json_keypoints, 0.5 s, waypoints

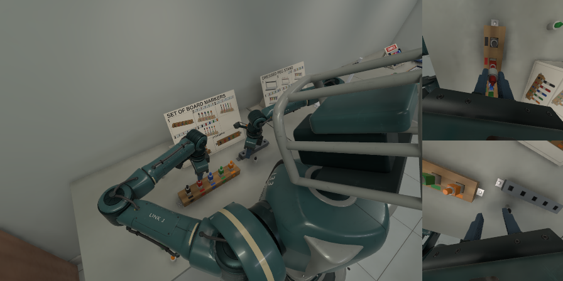R 398 -157 115, 1 1 -100, 59 -81 0, 42. L 403 123 139, 0 1 -100, 99 -15 0, 21. Base. Camera -17 331 811, 59 -38 -71, -54 -84 0
{"right": {"points": [396.6, -158.3, 235.2, 379.4, -132.2, 115.2, 416.1, -182.4, 115.1]}, "left": {"points": [403.6, 122.1, 258.7, 423.4, 120.2, 138.6, 383.0, 126.5, 138.8]}, "base": [0.0, 0.0, 0.000]}

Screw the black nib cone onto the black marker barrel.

{"right": {"points": [395.1, -215.9, 192.1, 373.8, -194.2, 71.9, 418.3, -237.5, 72.3]}, "left": {"points": [403.4, 122.4, 251.8, 422.5, 119.4, 131.8, 384.6, 125.3, 131.8]}, "base": [-0.1, 0.0, 0.000]}
